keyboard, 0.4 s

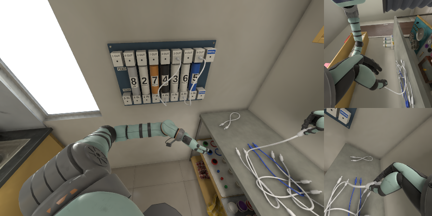R 548 328 279, -5 100 3, 38 0 92, 4, tips 15 26 104, 13 47 106, 6 38 52. L 191 481 299, 82 56 5, -36 45 81, 25, tips 13 -20 104, 18 -59 105, 4 -58 105. Base. Head 40 36. Camera 1509, -1 61 80, 100 2 0

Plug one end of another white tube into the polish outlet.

R> d2 r20 w20 q3 x4 thumb -1 -1 1
